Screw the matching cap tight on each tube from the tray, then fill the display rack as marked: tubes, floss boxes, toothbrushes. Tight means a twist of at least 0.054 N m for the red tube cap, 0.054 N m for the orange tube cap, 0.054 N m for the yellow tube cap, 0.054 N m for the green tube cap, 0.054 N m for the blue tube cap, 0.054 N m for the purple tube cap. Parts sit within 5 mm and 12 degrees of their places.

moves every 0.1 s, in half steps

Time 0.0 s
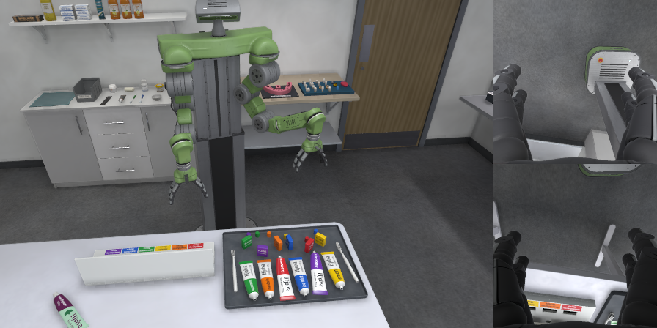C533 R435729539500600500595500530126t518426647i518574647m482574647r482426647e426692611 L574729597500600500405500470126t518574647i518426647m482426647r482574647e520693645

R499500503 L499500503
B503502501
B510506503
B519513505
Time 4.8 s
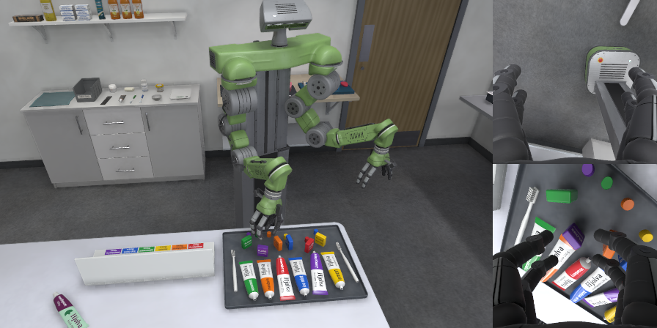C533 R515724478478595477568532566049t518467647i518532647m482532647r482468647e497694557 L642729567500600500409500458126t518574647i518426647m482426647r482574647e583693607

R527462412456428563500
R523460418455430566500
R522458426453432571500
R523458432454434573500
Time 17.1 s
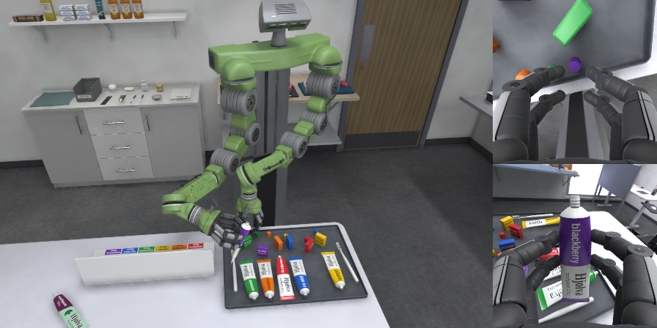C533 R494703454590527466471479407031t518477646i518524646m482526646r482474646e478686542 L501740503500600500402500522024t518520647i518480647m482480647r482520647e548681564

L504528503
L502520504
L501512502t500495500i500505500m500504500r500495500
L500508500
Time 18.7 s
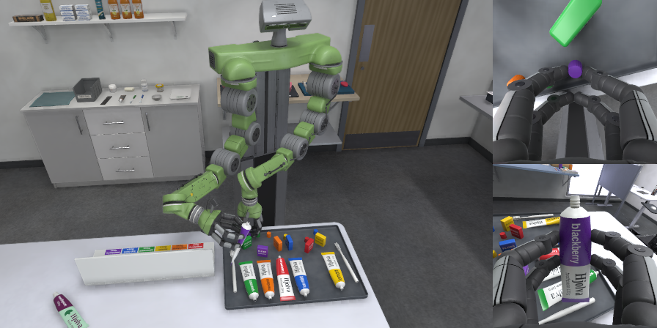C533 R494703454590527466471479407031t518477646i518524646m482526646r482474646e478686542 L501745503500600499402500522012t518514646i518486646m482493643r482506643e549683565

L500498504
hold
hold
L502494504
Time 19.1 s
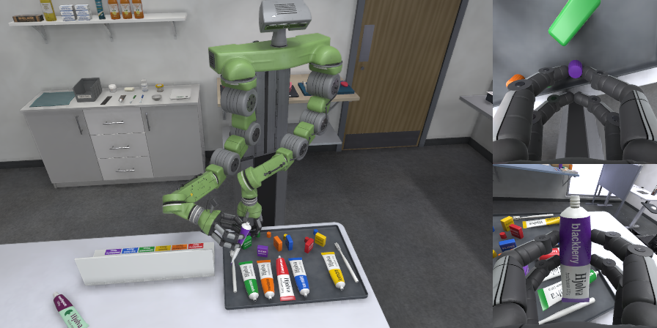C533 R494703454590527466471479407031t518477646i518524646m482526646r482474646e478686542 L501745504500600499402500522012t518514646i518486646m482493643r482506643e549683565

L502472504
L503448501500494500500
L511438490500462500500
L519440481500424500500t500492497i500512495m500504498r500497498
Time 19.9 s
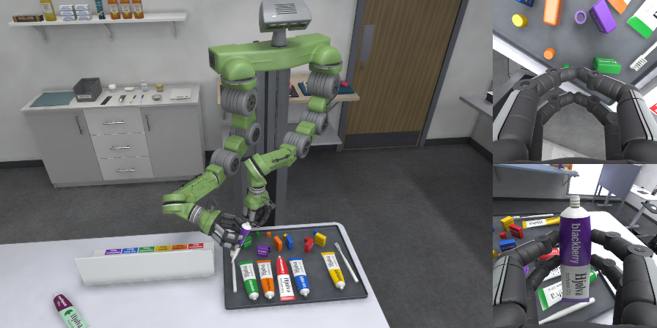C533 R494703454590527466471479407031t518477646i518524646m482526646r482474646e478686542 L509725495499600499430499428000t518507644i518496643m482494643r482505643e550678560

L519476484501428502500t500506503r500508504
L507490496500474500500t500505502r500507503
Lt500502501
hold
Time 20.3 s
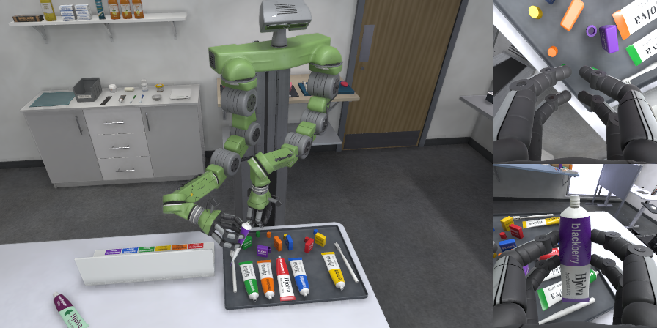C533 R494703454590527466471479407031t518477646i518524646m482526646r482474646e478686542 L510723493499600499448499415009t518513646i518488646m482488647r482512646e551677558

L505492488493496499500t500504500i500495500m500495500r500505500
L520474443476486497500t500508500i500492500m500492500r500508500
L538460399457476495500t500507500
Rt500512496i500485496 L552458379448470495500
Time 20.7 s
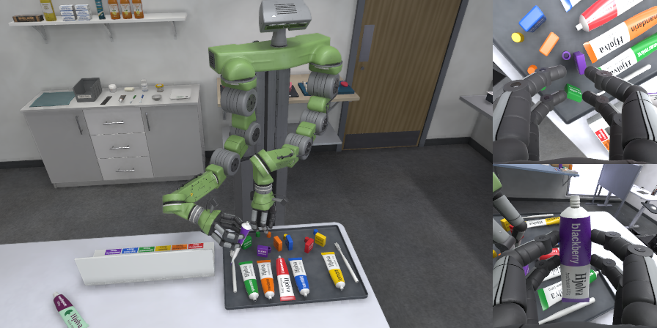C533 R494703454590527466471479407031t518477646i518524646m482526646r482474646e478686542 L515718478503598479458482411023t518519646i518481646m482481647r482519646e551677556

L560464377446466496500
L568466378445464499500
L574470381444466500500
L581474382443468502500
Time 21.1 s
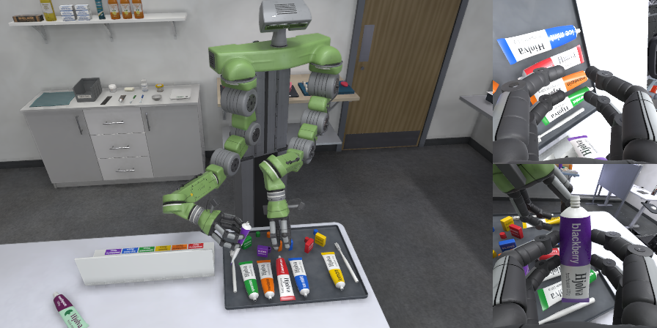C533 R494703454590527466471479407031t518477646i518525646m482526646r482474646e478686542 L530711450513583446480448417024t518520646i518480646m482480647r482520646e554679552

L583478386441470508500
L590478386436472515500
L595482395434476520500
L593486410433484528500
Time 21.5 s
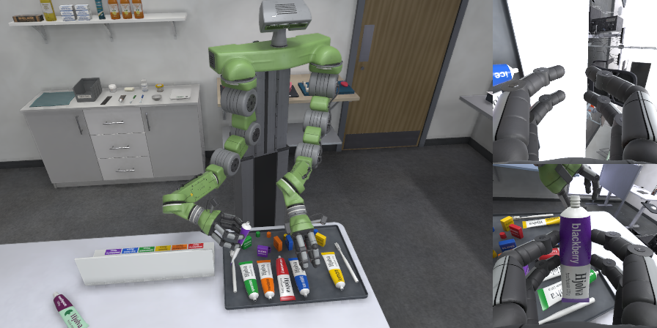C533 R494703454590527466471479407031t518477646i518525646m482526646r482474646e478686542 L549706425519554418503416446024t518520646i518480646m482480647r482520646e561684549

L591492428433496528500
L585498452439510518500
R505498504498500501500 L571500477450520503500
R513504504495498507500 L548502498464522491500
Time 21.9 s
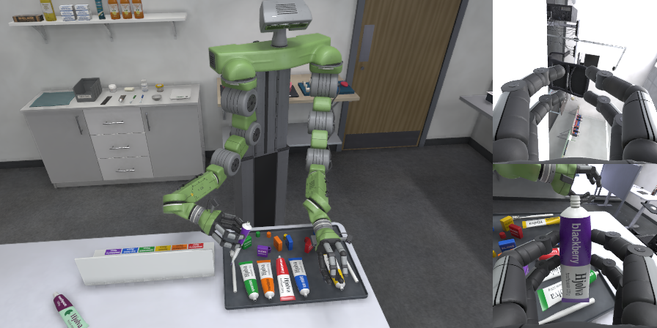C533 R495703454590528466471478407031t518477646i518525646m482526646r482474646e478687542 L565705415507520402509402480024t518520646i518480646m482480647r482520646e572692552

R523508506493496513500 L530502510475518486500
R528510506492494515500 L522500511481516485500
R528510506492494515500 L521504510483516484500
R527510504491494514500 L522502509484516486500
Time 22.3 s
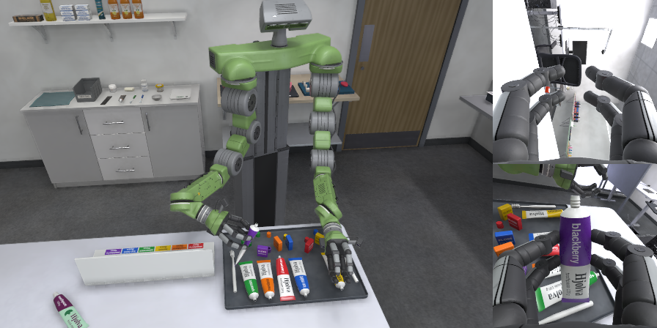C533 R500706454588535468478470407031t518477646i518524646m482526646r482474646e480688543 L569706416497507400496400493024t518520646i518480646m482480647r482520646e577696555

R527508504491494514500 L522502511485514488500
R525508505490492516500 L520498517487512489500
R525506505491492518500 L512496523490512489500
R525508505491492518500 L509496522490510489500
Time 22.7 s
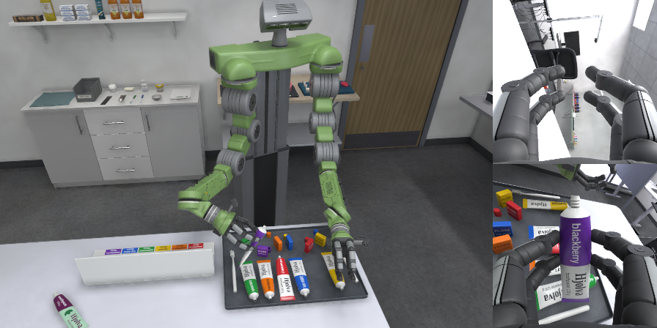C533 R506708455585544470487462408031t518477646i518524646m482526646r482474646e483688544 L572706419488499401488401503024t518520646i518480646m482480647r482520646e581687556

R525508505490492516500 L510500520488510490500
R525508505492492515500 L511502517488510490500
R524508503492492515500 L511502517490512489500
R529510503489490519500 L512502523488514490500
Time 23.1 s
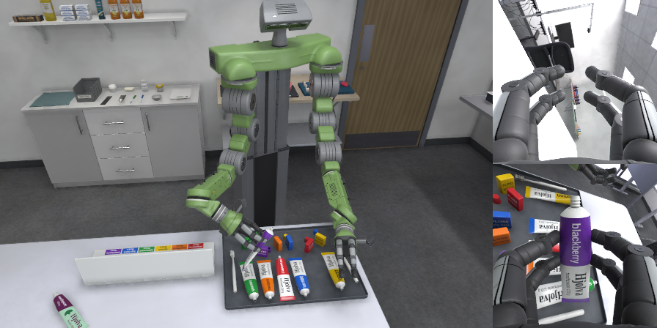C533 R511711455581552472498455411031t518477646i518524646m482526646r482474646e485689545 L574706423480492402481403512024t518520646i518480646m482480647r482520646e584687557

R548518507483478536500e507504501 L518504549482526496500e530496510
R572526508476462553500 L526508581479542502500e543506518
R582528510475454560500 L527512605486554516500e549512525
R582528510476450559500 L525516618498560526500e548518527
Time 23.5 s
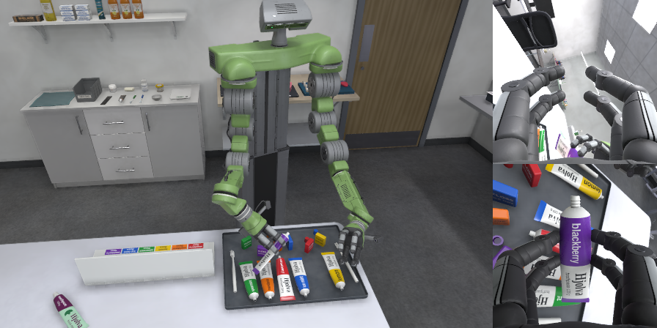C533 R525718456563576482540448424031t518477646i518524646m482526646r482474646e490690543 L578708440452480414493404526024t518520646i518480646m482480647r482520646e591689562

R578526507479444556500 L524512625507564526500e545516526
R577530505485442555500 L523514632515566520500
R578532507491440552500 L523512637520564508500
R582534507494436550500 L526510637522562495500
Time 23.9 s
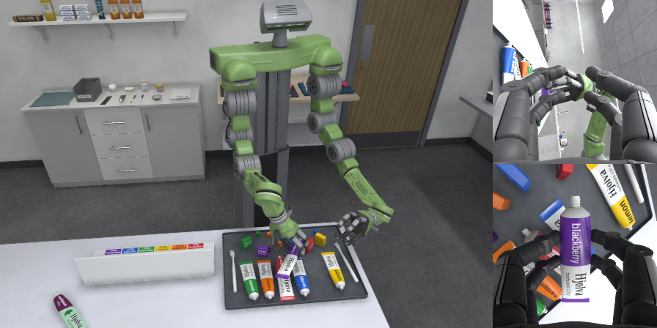C533 R541726458533594495585468458031t518477646i518524646m482526646r482474646e500689534 L582712469421482441513402512024t518520646i518480646m482480647r482520646e600691569

R588538509500436547500 L525508618519550484500
R588542509504436543500 L522506592514536479500
R576548508507446535500 L516502562509524482500
R557550507508460525500 L508500537505516488500
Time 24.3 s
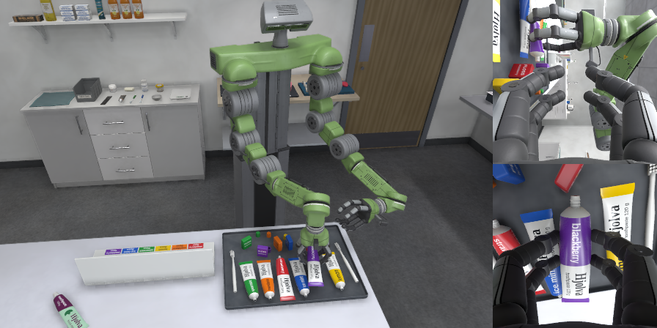C533 R558736459503600507600497498031t518477646i518525646m482526646r482474646e516683522 L586714487409498459501400501024t518520646i518480646m482480647r482520646e604689574

R530546505505478513500 L500498518502510495500
R508540503t500509497i500489497m500486496r500514496
R496530502t500503499i500496499m500495499r500505499
R495518503t500499500i500501500m500501500r500499500
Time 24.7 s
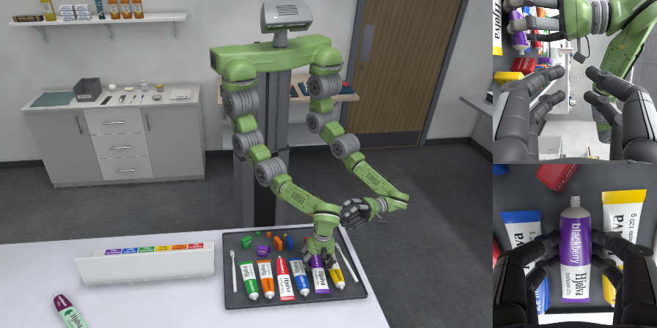C533 R560744459499600509600501505032t518477646i518525646m482527647r482474646e521684520 L586714488408500462500400500024t518520646i518480646m482480647r482520646e604688573

R496508502t500499500i500501500m500501500r500499500
Rt500498500i500502500m500501500r500498500
Rt500498500i500502500m500502500r500498500
Rt500496500i500504500m500504500r500496500
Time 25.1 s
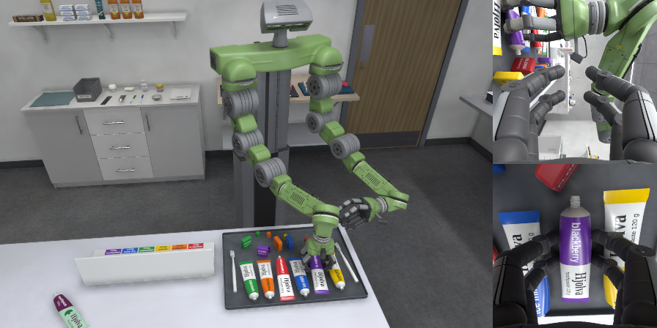C533 R560745459499600509600500505037t518474646i518528646m482529647r482471647e521685520 L586714488407500462500400500024t518520646i518480646m482480647r482520646e605688573

Ri500503500r500497500
Rt500498500m500502500r500499500
R497498504
R496498502t500499500 L496498502
